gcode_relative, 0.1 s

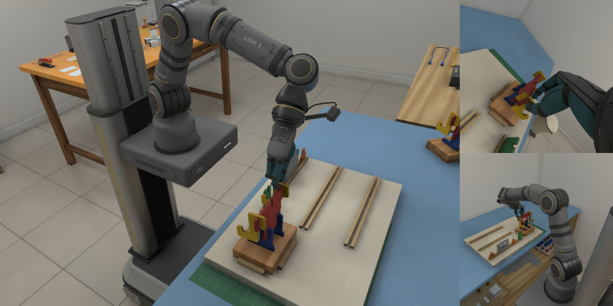R 496 -174 164, -1 -7 -100, 3 -100 7, 5, tips 13 27 104, 13 53 105, 6 37 55. Base. Camera 707 -646 586, -47 68 -56, 84 54 -5

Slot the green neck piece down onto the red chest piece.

G91 G1 X-1.8 Y1.4 Z5.7 A0.1 B-0.2 C2.3 S16.1
